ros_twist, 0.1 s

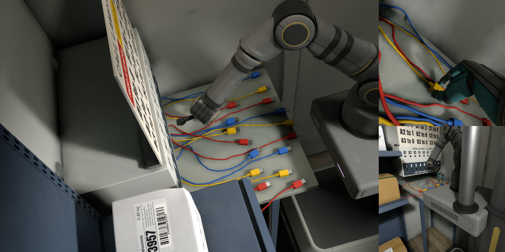R 464 -206 855, 0 -1 -100, -23 -97 0, 3, tips 13 28 104, 13 52 106, 5 36 60. Base. Camera 509 484 1883, 2 -55 -84, -96 23 -17

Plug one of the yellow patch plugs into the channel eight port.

twist: {linear: {x: -0.005, y: -0.001, z: 0.006}, angular: {x: 0.00, y: 0.00, z: 0.00}}
gripper: {position: 0.000}
thumb: {thumb_x: 0.000, thumb_y: 0.000, thumb_z: 0.000}
index: {index_x: 0.000, index_y: 0.000, index_z: 0.000}
middle: {middle_x: 0.000, middle_y: 0.001, middle_z: -0.016}
cmd_vel: {linear: {x: 0.000, y: 0.000}, angular: {z: 0.00}}
